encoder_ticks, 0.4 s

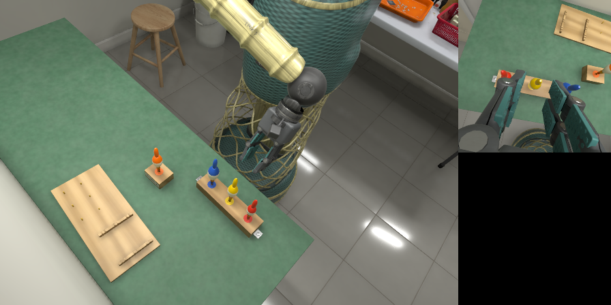R joints 126 0 77 109 -87 -78 112, 572 258 1057, 48 -4 -87, -9 -100 0, 36. Torso joints 570. Base. Camera 1005 439 1735, -48 -30 -82, -67 73 13
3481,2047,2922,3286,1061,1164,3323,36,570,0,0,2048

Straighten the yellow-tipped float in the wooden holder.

3452,2099,2924,3321,998,1240,3157,28,570,0,0,2048
